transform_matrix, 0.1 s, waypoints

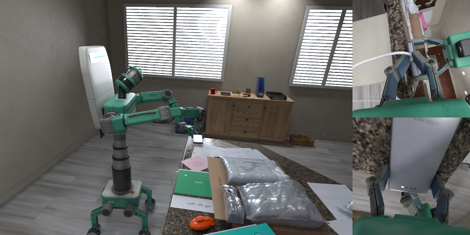R 642 14 923, 0 0 -100, -100 5 0, 76. L 641 71 921, 59 -81 1, -1 1 100, 6. Base. Camera 462 -1526 1655, 0 94 -35, 100 1 4
right matrix: -0.052 -0.999 -0.001 0.642 -0.999 0.052 -0.004 0.014 0.004 0.001 -1.000 0.923; gripper: 0.076
left matrix: 0.808 -0.008 0.589 0.641 0.589 0.009 -0.808 0.071 0.001 1.000 0.012 0.921; gripper: 0.006
base: 0.000 0.000 0.000

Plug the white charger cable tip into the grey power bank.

right matrix: -0.046 -0.999 0.003 0.640 -0.999 0.046 -0.005 0.020 0.005 -0.003 -1.000 0.921; gripper: 0.067
left matrix: 0.817 -0.007 0.577 0.639 0.577 0.007 -0.817 0.064 0.001 1.000 0.010 0.921; gripper: 0.000
base: 0.000 0.001 0.000
